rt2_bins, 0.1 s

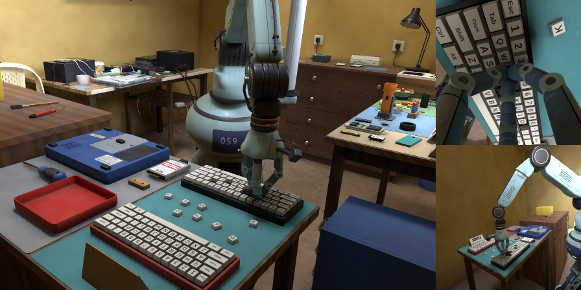R 503 19 870, 0 0 -100, 12 -99 0, 0, tips 0 -8 147, 7 4 147, -7 4 147. Base. Camera 1238 -121 1257, -93 5 -35, 5 100 3

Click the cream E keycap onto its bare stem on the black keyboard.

0 135 125 130 128 127 124 218 128 127 128 130 129 128 126 129 128 128 128 128
